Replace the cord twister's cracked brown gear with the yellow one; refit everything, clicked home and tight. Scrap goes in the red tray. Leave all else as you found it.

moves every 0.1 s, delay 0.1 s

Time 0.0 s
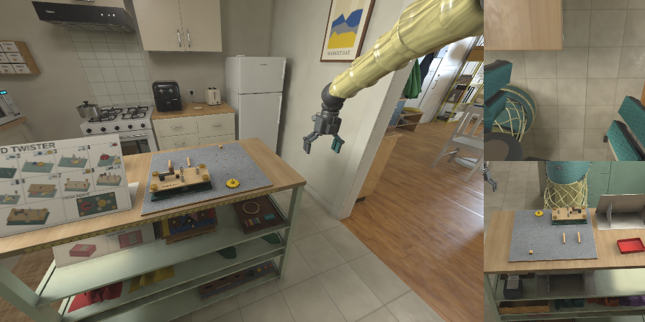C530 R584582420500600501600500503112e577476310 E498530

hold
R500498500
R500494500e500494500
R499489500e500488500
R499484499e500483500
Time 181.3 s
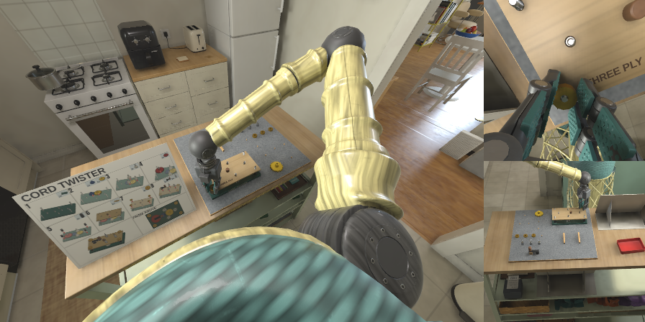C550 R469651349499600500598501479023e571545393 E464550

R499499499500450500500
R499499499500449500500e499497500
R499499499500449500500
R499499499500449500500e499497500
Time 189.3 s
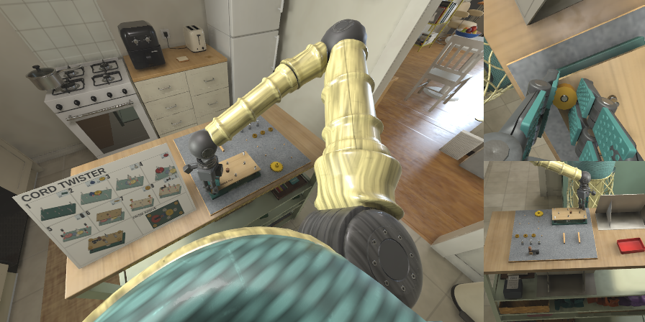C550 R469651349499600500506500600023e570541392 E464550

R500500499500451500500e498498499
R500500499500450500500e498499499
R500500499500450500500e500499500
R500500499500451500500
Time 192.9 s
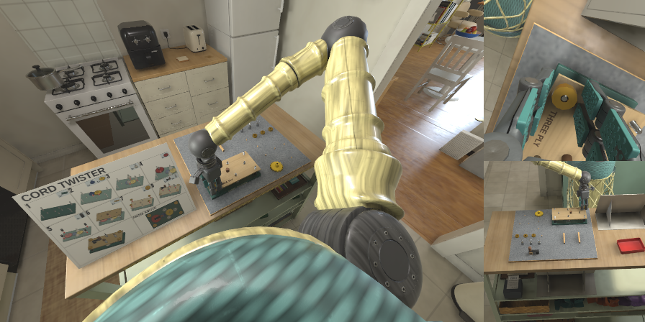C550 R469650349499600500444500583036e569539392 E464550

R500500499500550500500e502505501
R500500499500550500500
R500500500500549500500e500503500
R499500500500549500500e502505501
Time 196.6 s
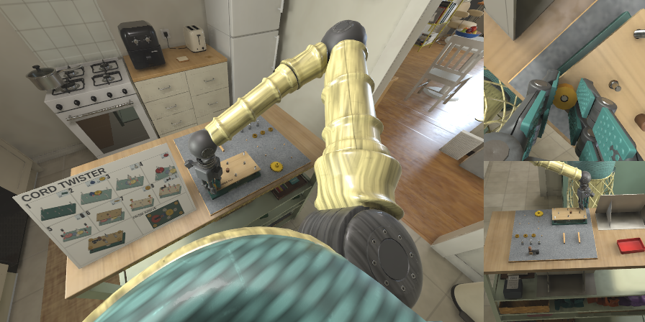C550 R469650349499600500538500592023e570542392 E464550

R499500499500451500500
R500500499500451500500e501498500
R500500499500450500500
R500500500500450500500e498498499
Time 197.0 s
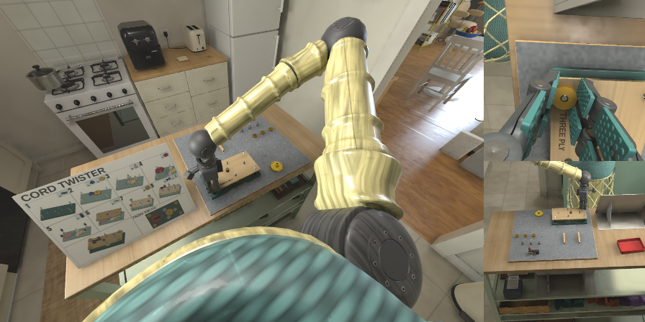C550 R469650349499600500464500593023e569540392 E464550

R500500500500451500500
R499500500500451500500e499498500
R499500499500450500500
R500500500500451500500e500498500
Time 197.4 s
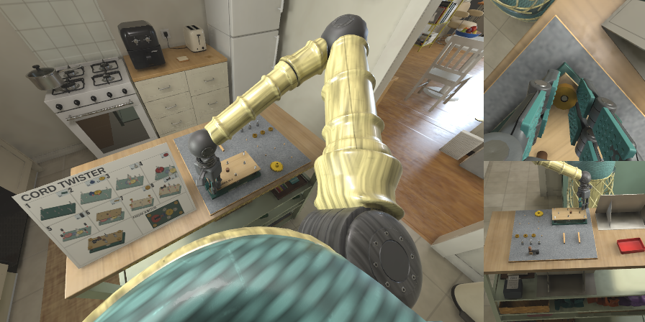C550 R469650349499600500410499543023e569539392 E464550

R500500500500451500500e498500499
R500500500500450500500e498499499
R500500500500450500500
R499500500500451500500e499497500
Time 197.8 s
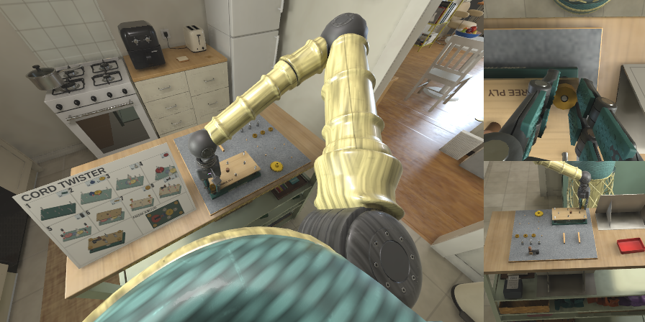C550 R469650349499600500405499469023e568538391 E464550

R499500500500451500500e499499500
R500500500500450500500e498499499
R500500499500450500500e498498499
R500500499500453500500
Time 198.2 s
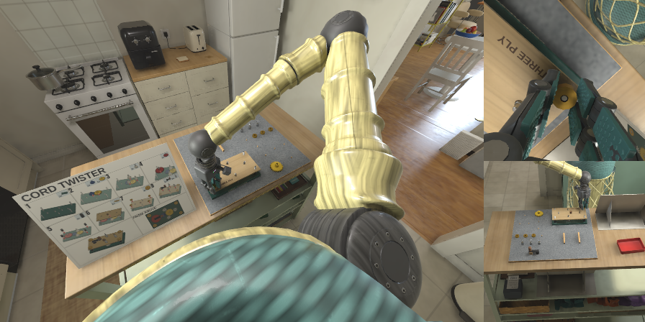C550 R469650349499600500452500412023e567536391 E464550

R500500499500470500500e499499500
R499500499500489500513
hold
hold
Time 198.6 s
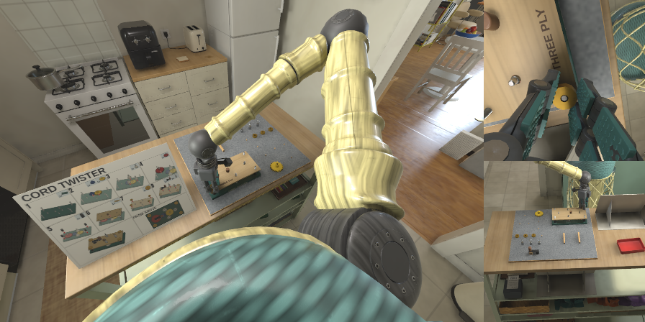C550 R469650349499600500497500400024e567536391 E464550

hold
R500499500500502500500
R500500500500519500500
R500500500500539500500e501502500
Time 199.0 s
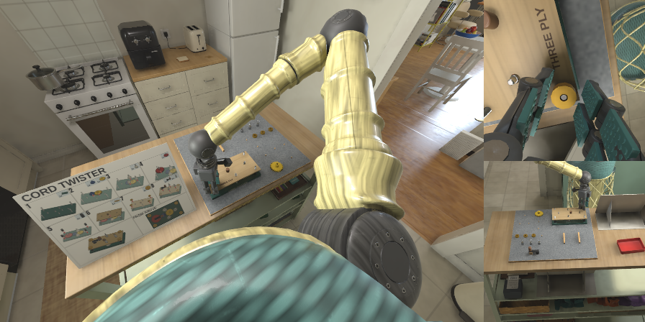C550 R469650349499600500496500400036e567536391 E464550

R500500500500548500500e502504500
R500500500500549500500e503504501
R500499500500549500500
R500500500500549500500e500503500
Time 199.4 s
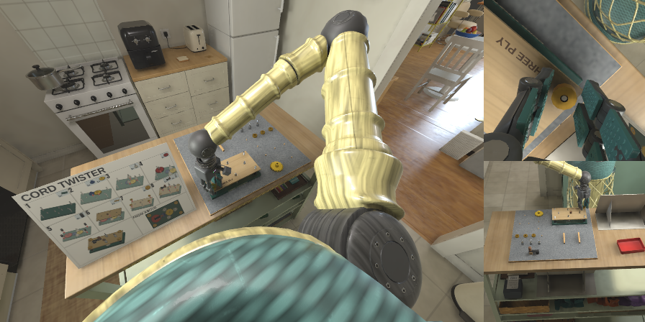C550 R469650349499600500435499424036e568537391 E464550

R499500499500549499500e502505502
R500500499500550500500
R500500500500550500500e501502500
R500500499500550500500e502504501
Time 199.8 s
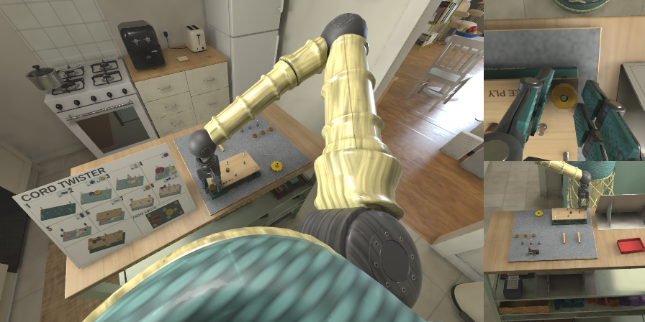C550 R469650349499600500401499490036e568538391 E464550

R499500499500549500500
R499500500500549500500e502503501
R500499500500550500500
R500500499500550500500e501504500
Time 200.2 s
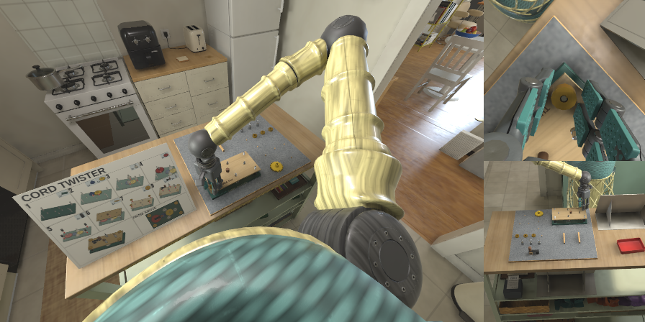C550 R469650349499600500421500561036e569539392 E464550

R500500499500549500500
R500500500500549500500e501504500
R499499500500550500500e502504501
R500500500500550500500
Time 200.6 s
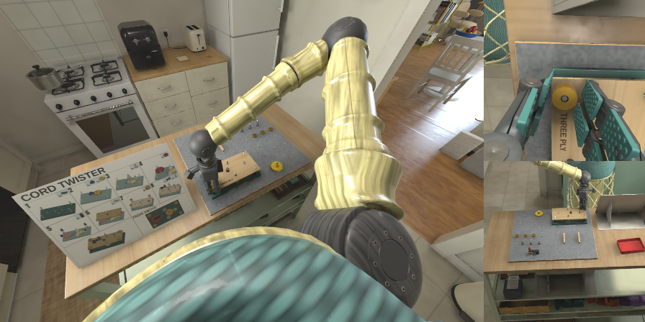C550 R469650349499600500484500599036e570540392 E464550

R500500500500549500500e500504500
R500500499500549500500
R500500499500549500500e502504501
R499500500500550500500
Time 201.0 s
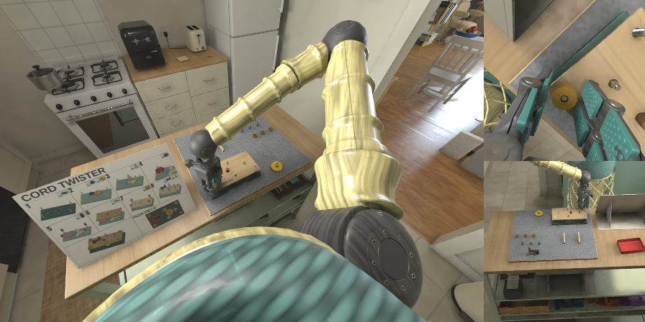C550 R469650349499600500557501582036e570542392 E464550

R499500500500550500500e502504501
R499499500500549500500
R500499499500549500500e501504500
R500500499500549500500
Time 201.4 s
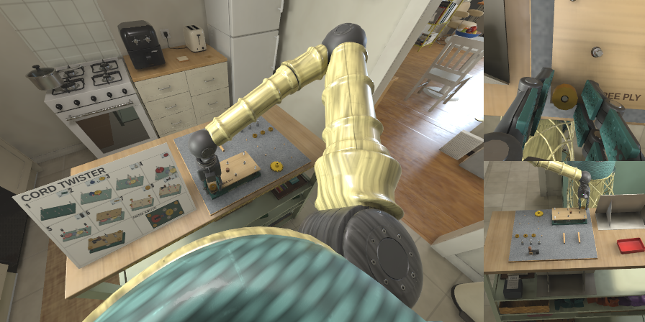C550 R469650349499600500598501521036e571543392 E464550

R500501500500550500500e502505501
R500500500500542500500
R500500500500522500500
hold
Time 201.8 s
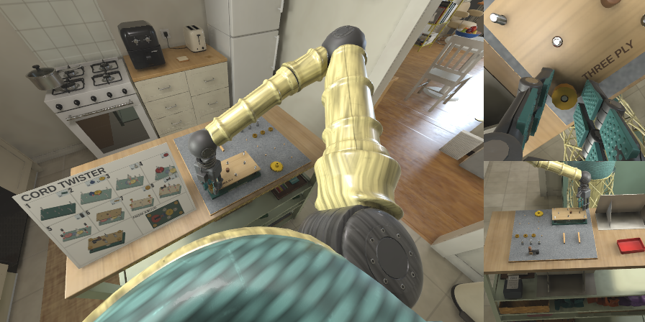C550 R469650349499600500588501452036e571545392 E464550

hold
R500500499500500500464
hold
hold
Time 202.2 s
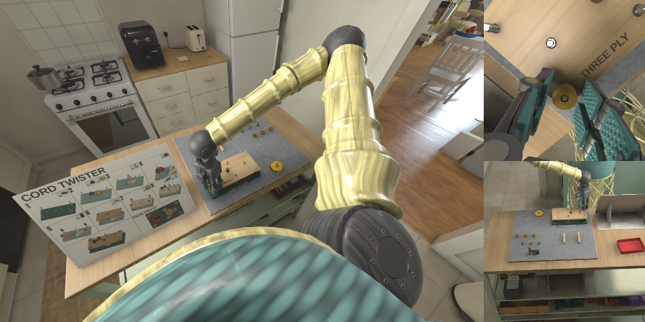C550 R469650349499600500585501447033e571544393 E464550

hold
R499499500500498500500
R499499500500483500500e501500500
R500499500500463500500
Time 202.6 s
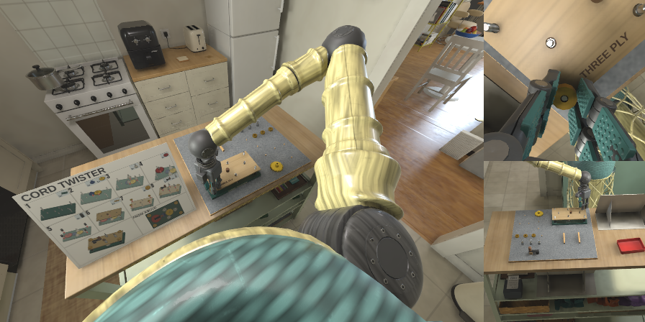C550 R469650349499600500585501448023e571544392 E464550

R500499500500453500500e499497499
R499499500500451500500
R499499500500450500500e499498500
R499499500500450500500
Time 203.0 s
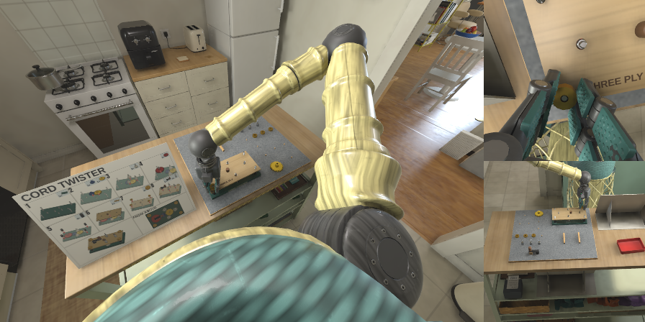C550 R469650349499600500600501510023e571543392 E464550

R499499500500450500500e501498500
R499499499500450500500
R500499499500451500500e498497499
R500499499500451500500
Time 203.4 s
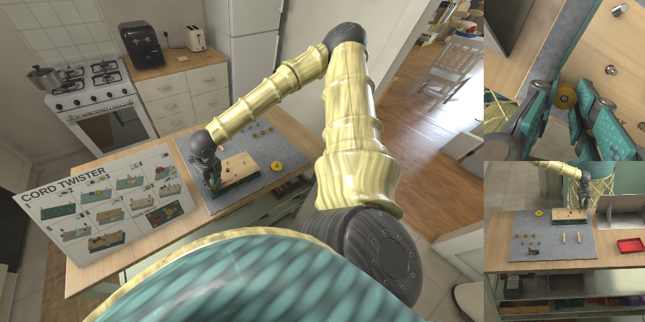C550 R469650349499600500565501576023e570542392 E464550

R500499499500450500500e498497499
R499499499500450500500
R499499499500451500500e499498500
R499499499500451500500
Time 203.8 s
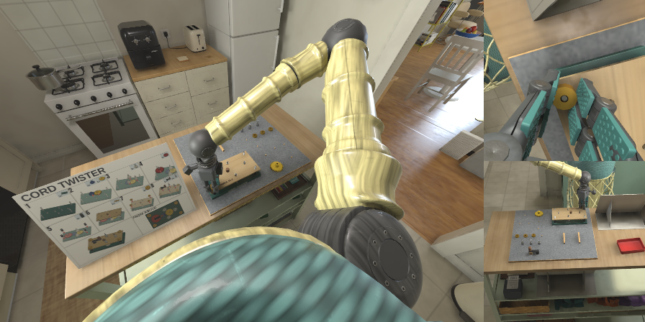C550 R469650349499600500495500600023e569540392 E464550

R500499499500450500500e498498499
R500499499500450500500e498499499
R500499499500450500500
R500499499500451500500e497497499
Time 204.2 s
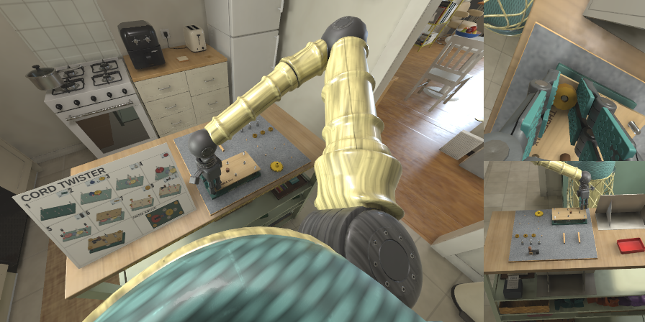C550 R469650349499600500428500569023e569539392 E464550

R499499499500451500500e499499500
R499499499500450500500
R500499499500450500500e498497499
R500499499500450500500e499500499
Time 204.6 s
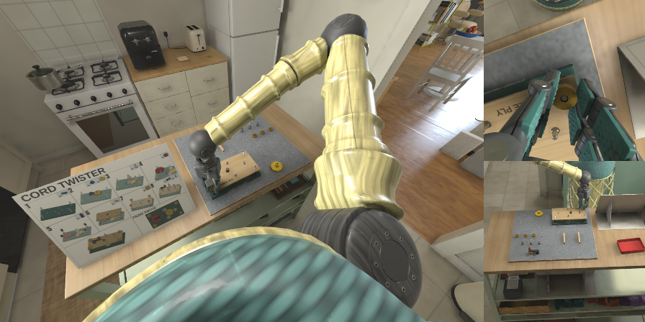C550 R469650349499600500400499501023e568538391 E464550

R500499499500451500500
R500499499500451500500e498497499
R499499499500451500500e499499500
R499499499500450500500e500499500
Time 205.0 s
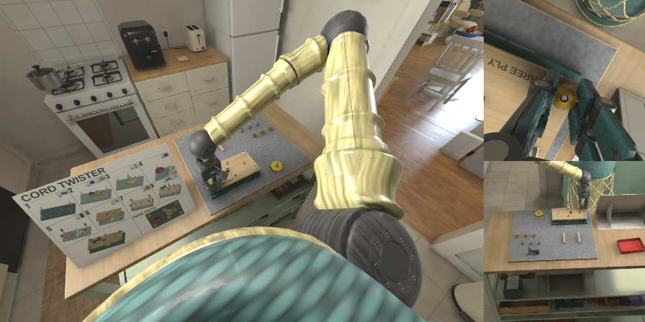C550 R469650349499600500427500432023e568537391 E464550

R499499499500450500500
R500499499500456500500e500498499
R500499499500475500500
R500499499500493500513
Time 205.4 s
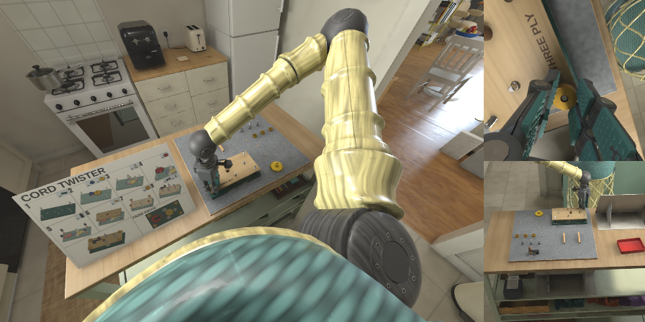C550 R469650349499600500490500400023e567536391 E464550

hold
hold
R499500500
R499500501500506500500
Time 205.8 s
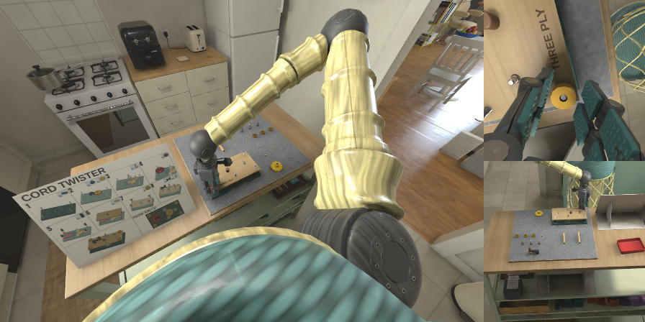C550 R469650349499600500497500400036e567536391 E464550

R500500500500525500500e501502500
R500500499500542500500
R500500499500549500500e501503501
R500499500500550500500
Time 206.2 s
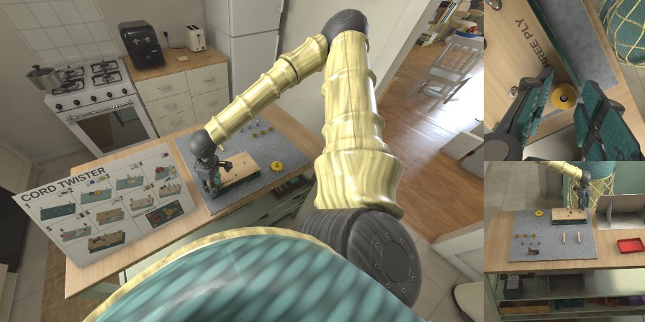C550 R469650349499600500463500407036e567536391 E464550

R500500500500549500500e500504500
R499500500500549500500e501505501
R499500500500550500500
R500500499500550500500e500503500
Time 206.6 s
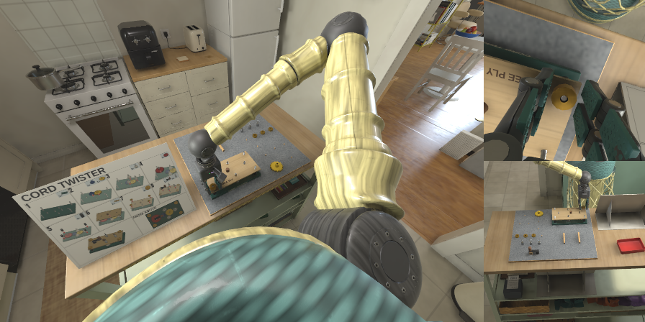C550 R469650349499600500409499458036e568538391 E464550

R500500499500550500500e501505500
R500499500500550500500e502504500
R500499500500549500500
R500500499500549500500e502504501
